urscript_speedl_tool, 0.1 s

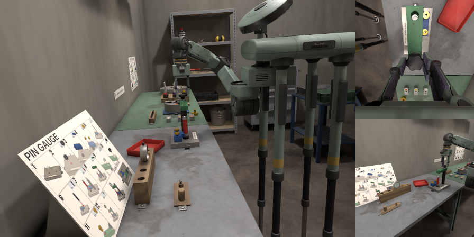R 11 216 1349, 0 100 0, -100 0 -3, 39. Base. Camera 446, -2 25 97, 100 7 0

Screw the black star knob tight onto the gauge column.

speedl(in_tool([0.000, 0.000, 0.000, -0.03, 0.02, 2.24]), a=5)
rq_move(191)
set_base([0.000, 0.000, 0.00])
